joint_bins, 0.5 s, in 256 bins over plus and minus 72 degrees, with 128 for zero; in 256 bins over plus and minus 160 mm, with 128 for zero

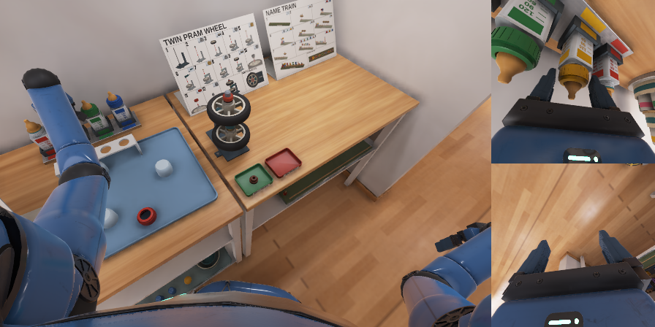R joints 56 27 78 0 -105 -56, 367 -642 710, 0 0 -100, 0 100 0, 94. L joints 40 51 62 -14 -81 24, 599 727 903, 24 52 -82, -92 40 -1, 64. Torso joints 532. Base. Head 7 55. Camera 102 9 1447, 57 7 -82, 12 -99 0

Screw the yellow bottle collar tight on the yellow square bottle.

128 128 128 128 128 128 255 121 149 86 103 125 189 124 128 128 128 128 128 128
